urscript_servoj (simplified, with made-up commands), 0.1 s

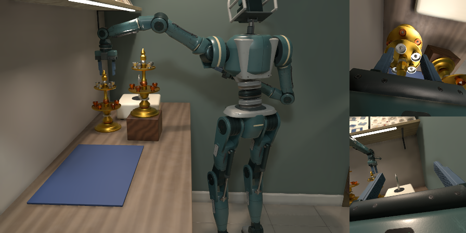R joints 2 23 -53 133 -14 -3 -149, 305 75 306, 46 80 38, 87 -50 1, 110. L joints -12 125 -49 52 -22 76 -84, 233 755 305, 0 0 -100, -39 -92 0, 60. Torso joints 495. Base. Camera -1392 937 577, 90 -32 -31, -33 -94 0
right: servoj([0.0338, 0.4090, -0.9169, 2.3291, -0.2505, -0.0502, -2.6089])
right: rq_move(0)
left: servoj([-0.2138, 2.1755, -0.8616, 0.8995, -0.3868, 1.3305, -1.4665])
left: rq_move(117)
set_torso([0.495])
set_base([0.000, 0.000, 0.0000])

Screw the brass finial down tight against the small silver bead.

right: servoj([0.0303, 0.4092, -0.9161, 2.3246, -0.2515, -0.0434, -2.6098])
left: servoj([-0.3191, 2.2228, -0.7638, 0.9475, -0.3495, 1.2985, -1.3914])
set_torso([0.497])
